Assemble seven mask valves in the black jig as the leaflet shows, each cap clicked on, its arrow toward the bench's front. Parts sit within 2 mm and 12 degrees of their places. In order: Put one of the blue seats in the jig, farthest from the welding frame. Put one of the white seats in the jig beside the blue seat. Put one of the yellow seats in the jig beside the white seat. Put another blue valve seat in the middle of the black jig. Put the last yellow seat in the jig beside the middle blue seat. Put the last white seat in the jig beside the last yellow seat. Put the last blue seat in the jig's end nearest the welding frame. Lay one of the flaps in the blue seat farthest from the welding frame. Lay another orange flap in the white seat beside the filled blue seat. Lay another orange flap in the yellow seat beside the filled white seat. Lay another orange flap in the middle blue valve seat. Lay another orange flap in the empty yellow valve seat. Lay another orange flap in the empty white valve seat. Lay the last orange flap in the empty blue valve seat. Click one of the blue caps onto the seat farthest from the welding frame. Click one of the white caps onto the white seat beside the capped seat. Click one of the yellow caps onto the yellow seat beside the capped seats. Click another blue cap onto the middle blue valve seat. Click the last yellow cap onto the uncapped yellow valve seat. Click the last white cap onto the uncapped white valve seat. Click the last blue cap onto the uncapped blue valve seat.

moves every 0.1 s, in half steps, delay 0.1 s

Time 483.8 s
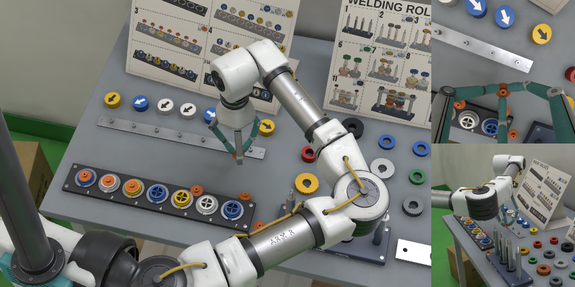C556 R494844477502600500591499458017t500486697i513507698m486507698e550781408

R342500438e464500562
R342500438
R344498439
R354502442
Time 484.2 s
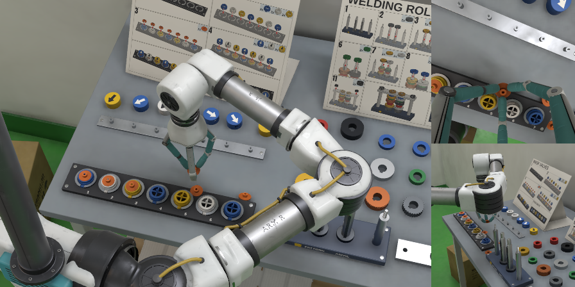C556 R472844468501600500591499458017t500486697i513507698m486507698e543781419

R387514455501500502500
R425526470
R461524483
hold
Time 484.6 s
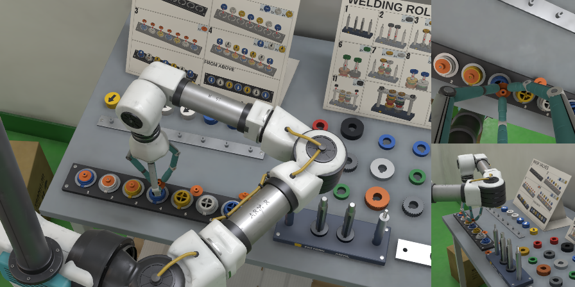C556 R451847460501600500591499458017t500486697i513507698m486507698e534782431

R493504499499500503500
hold
hold
hold
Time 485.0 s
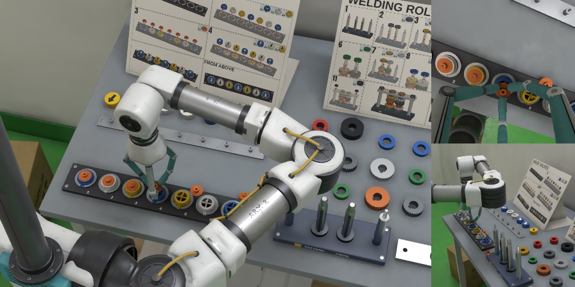C556 R450848460500600500591500458017t500486697i513507698m486507698e533783432

hold
R497504499499500498500
R499510498
R497514499499500496500
R497514499
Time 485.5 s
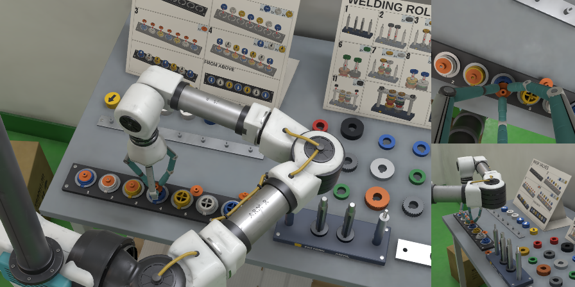C556 R450849460500600500591500458017t500486697i513507698m486507698e533784432

R497514499
R497514499500500500500
R497512499
R497508499
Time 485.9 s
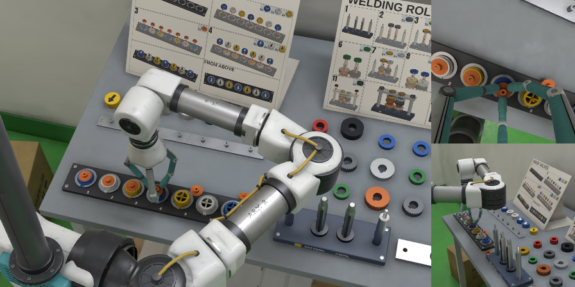C556 R450852460501600499591499458017t500486697i513507698m486507698e533785432

R497504499
hold
R497500499
hold
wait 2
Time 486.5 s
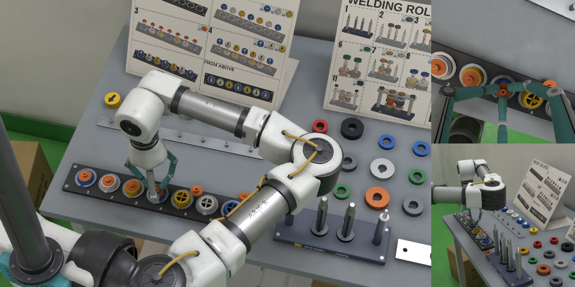C556 R450853460501600499591499458017t500486697i513507698m486507698e533786432

hold
Rt500503499i493497498m507497498
Rt500497501i500501500m500501500
Rt500493502i505503501m495504501
Rt500492502i506504502m495505502
Rt500492502m495504502
R497496499t500497500
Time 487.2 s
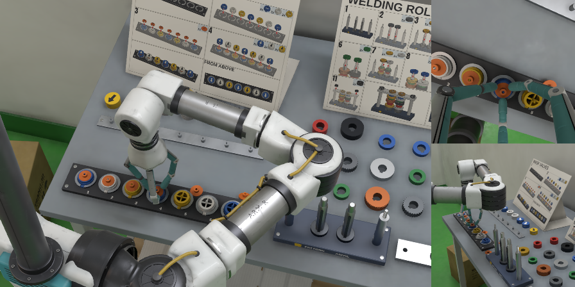C556 R450853460501600499591499458026t500480699i516509698m483510699e533786432

R497484499t500499500
R497470499t500501500
R506462500500502500500t500501500
R520460501500504500500
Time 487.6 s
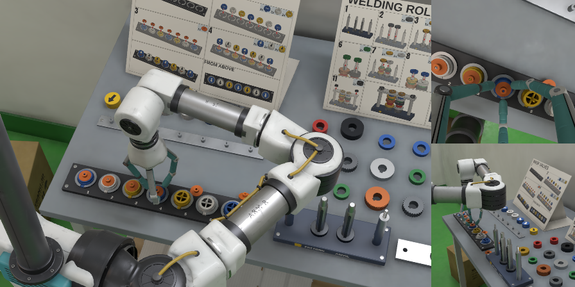C556 R450852460501600499591499458032t500477699i519511700m481511700e533785432

R549470504499512498500
R578482507499518498500
R601492509501522497500
R604498508501522497500
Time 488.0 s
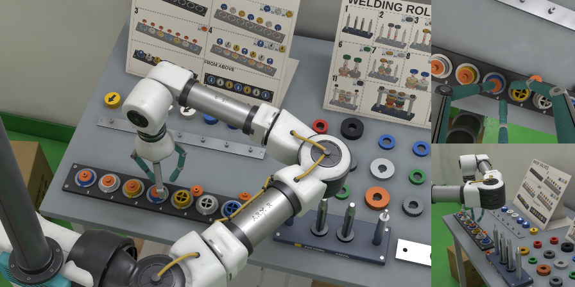C556 R457846461501600499589499454032t500478700i519511700m481511700e537782428

R584508505502518499500
R555514504500512500500
R527514502
R509508501499504498500
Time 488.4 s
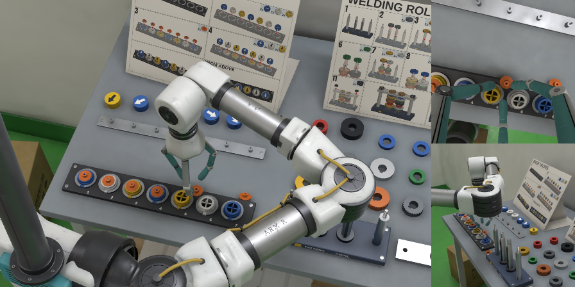C556 R472847462501600500583499444032t500478700i519511700m481511700e545783416

hold
hold
hold
R496518500e504504494
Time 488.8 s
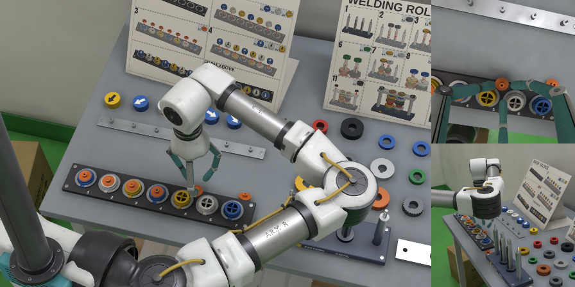C556 R473848462502600499582498443032t500478700i519511700m481511700e546783415

R494538500
R494548500
R496542500
R497528499
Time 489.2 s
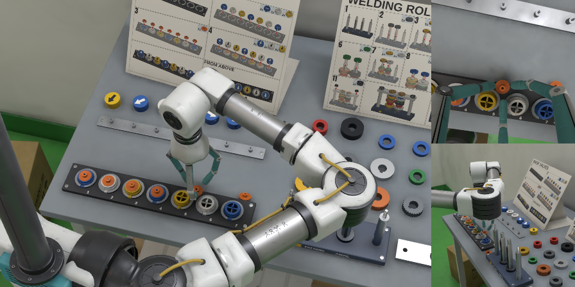C556 R473853462502600499582498443032t500478700i519511700m481511700e546785415

R497518499
hold
hold
Rt500503500i497498500m501499501
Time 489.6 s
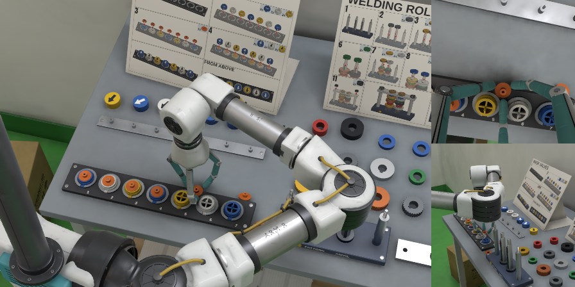C556 R473857462502600499582498443031t500478700i519511700m482511699e546787415

Rt500505500i496498500m503498501
hold
hold
hold
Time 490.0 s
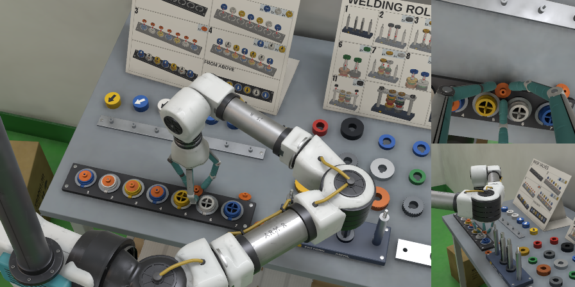C556 R473856462502600499582498443028t500479700i516509700m481511699e546787415

Rt500505498i495497498m504497499
Rt500510497i490494496m509494497
R497506499t500511497i488493496m512493497
Rt500510497i490494496m510494497
Rt500506498i493496498m506496499
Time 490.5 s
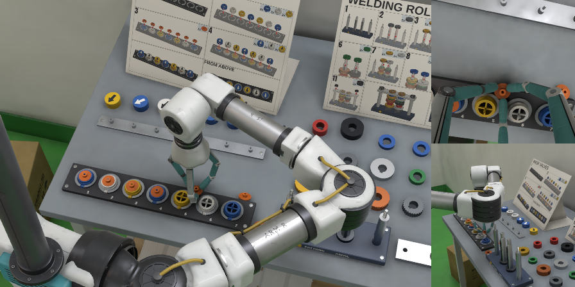C556 R473857462502600499582498443019t500483699i512507698m485509698e546787415

hold
Rt500505499i492495498m506497499
Rt500506498i491495497m507496498
Rt500507498i489494496m509495497
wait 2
R496482495
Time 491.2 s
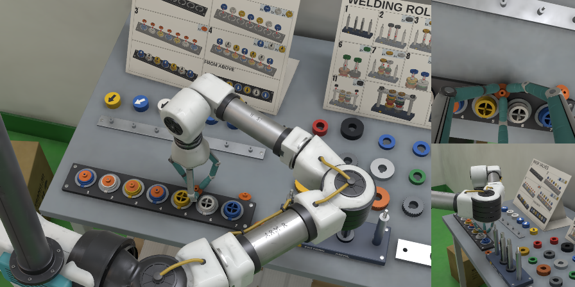C556 R473857463502600500582498443015t500486698i511506698m487508698e546787415

R494460496
R491434493
R483424490
R470440478501500502500t500504499i493497498m504497499
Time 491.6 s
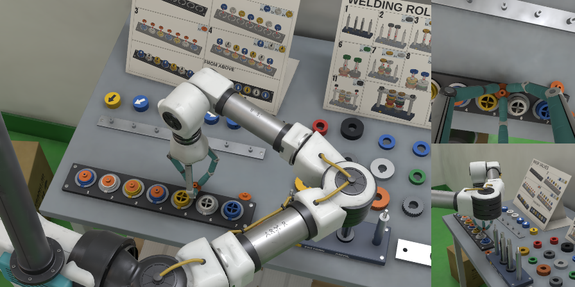C556 R472850462502600499582498443015t500486698i511506698m487508698e546785415

R455464468
R457498468501500502500
R467520477
R482524488
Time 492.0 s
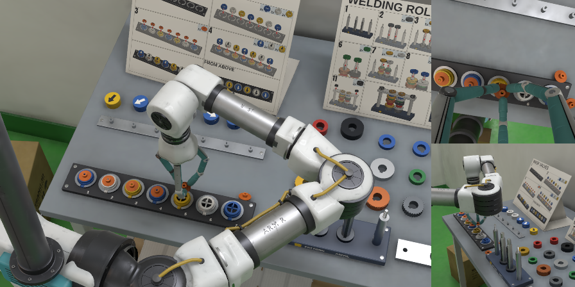C556 R466845458501600500582499443015t500486698i511506698m486508698e544782418

hold
hold
R495500498
hold
hold
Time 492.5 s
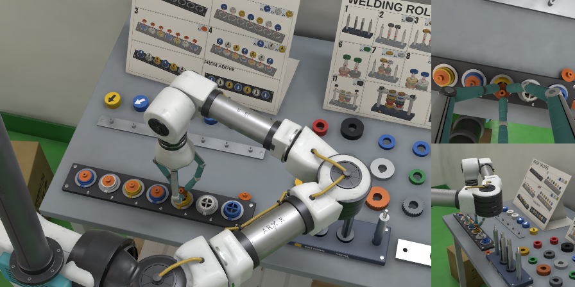C556 R465848457501600500582500443015t500486698i511506698m486508698e544784418

R497504499502500499500
R497510497504500499500
R497514497
R497514499
R497512499
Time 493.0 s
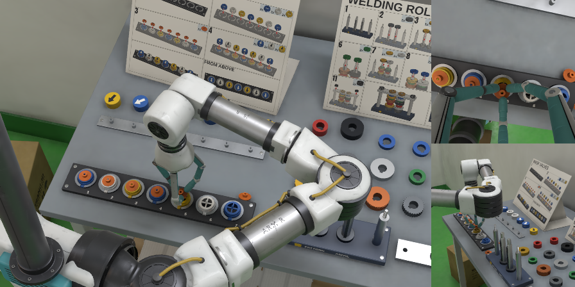C556 R465850456501600501582500443015t500486698i511506698m486508698e544784418

R497512499
R497510499
R497510499
hold
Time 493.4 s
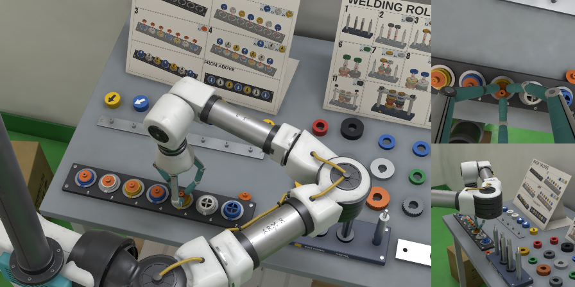C556 R465852456501600501582500443015t500486698i511506698m486508698e544785418

hold
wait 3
Rt500503499i495497498m504498498
Rt500498500i501500500m501500500
Rt500494501i506503501m496502501
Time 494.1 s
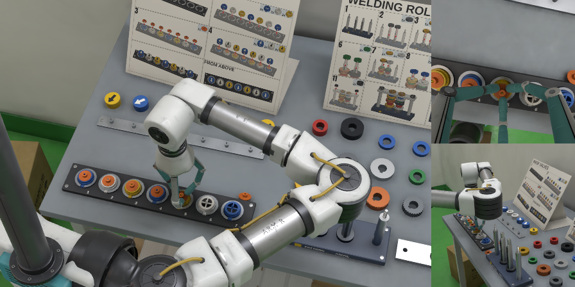C556 R465853456501600502582500443015t500486698i511506698m486508698e544786418

Rt500492502i508505502m495503502
Rt500492502i509505502m494504502
Rt500497501i504502501m494504502
R497492499i501501500m494504502e506490493
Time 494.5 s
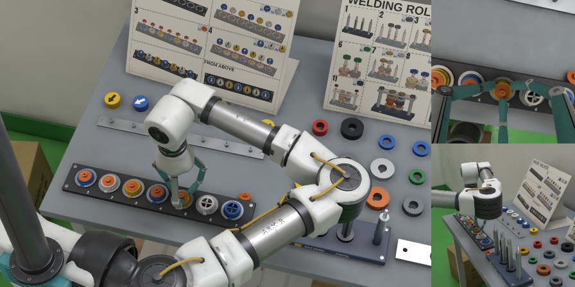C556 R465853457501600501582500443029t500477700i519511700m484509699e544786418

R497480499m494503502
R500468500
R507458501498502501500m501499500
R524462506492504501500m502499499
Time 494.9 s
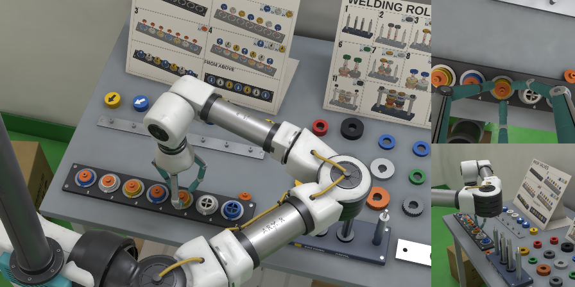C556 R465850457501600502582500443034t500477700i519511700m478512700e544784418

R546476512482506503500
R564488515474508506500
R576496519470510506500
R584498520468512506500
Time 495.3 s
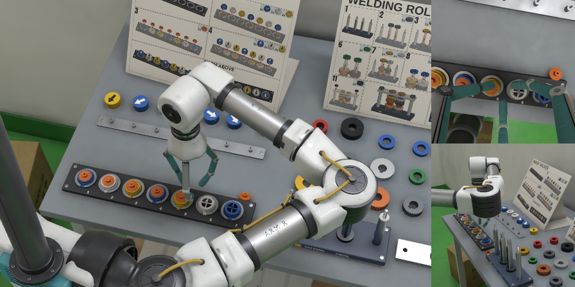C556 R473846458499600491580496440032t500477700i519511700m481511700e546782415

R584500520467512504500
R584500520467512504500e506496489
R584500520467510504500e503476497
R584502520467510504500e498460505
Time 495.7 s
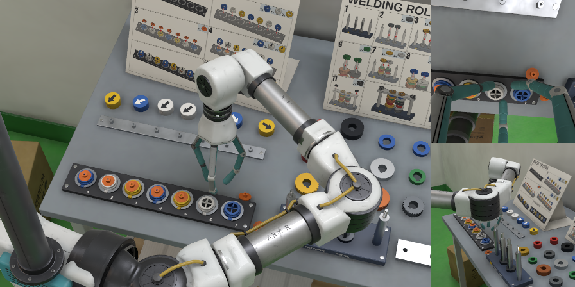C556 R487846460494596473576487437032t500477700i519511700m481511699e548784412

R582508521468510502500e494456511
R569518517475510501500e490466517
R550530512481506501500
R528532506489504500500
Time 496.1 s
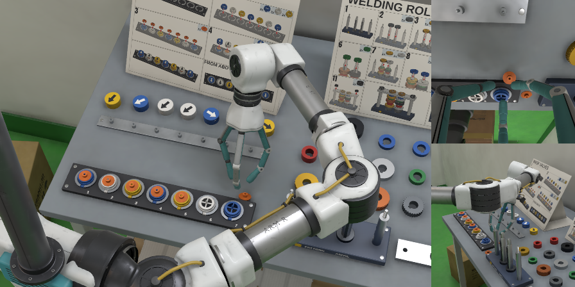C556 R499848462490590457573478435032t500477700i519511700m481511699e547777414

hold
hold
hold
hold
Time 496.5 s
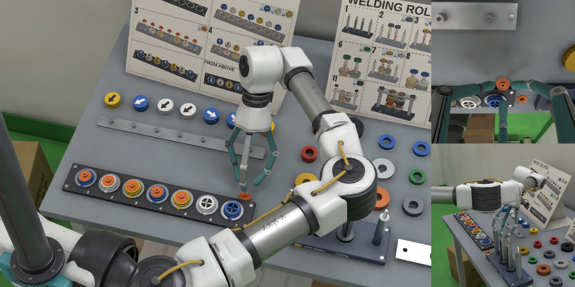C556 R502851463489588454572475435032t500477700i519511700m481511699e546778415

R496516489502500499500
R494532481504500500500
R493540477
R494534481
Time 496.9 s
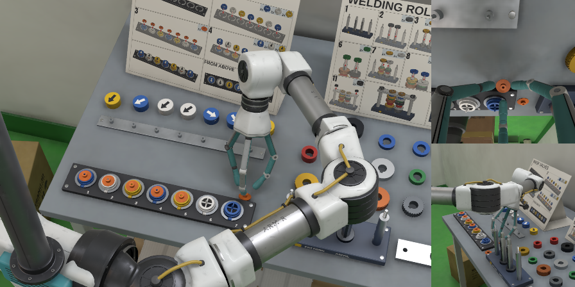C556 R502855461489589455572476435032t500477700i519511700m481511699e547779414

R495524487
R494514491
hold
R498506494t500499500
